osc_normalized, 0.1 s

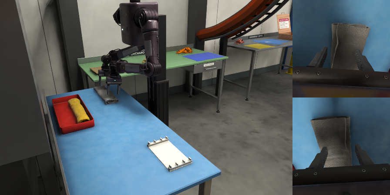R 247 -261 58, 16 0 -99, -99 3 -16, 67. L 251 -38 58, 16 0 -99, 99 -3 16, 67. Base. Camera 734 1497 677, -41 -83 -39, -89 45 -3

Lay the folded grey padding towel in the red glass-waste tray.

[-0.008, -0.002, -0.057, 0.002, -0.017, 0.005, 0.16, -0.012, 0.002, -0.056, 0.001, -0.017, 0.005, 0.17, 0.000, 0.000, 0.000]
